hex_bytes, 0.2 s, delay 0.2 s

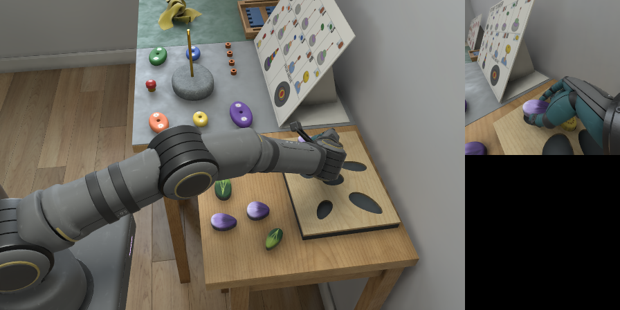R 182 726 718, -39 72 57, 82 0 57, 18, tips 12 18 104, 12 60 105, 5 37 53. Base. Camera 778, 0 73 68, 100 0 0

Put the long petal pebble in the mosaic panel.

7C47F682F82780D7FDF79800800800800800800800800800800800800
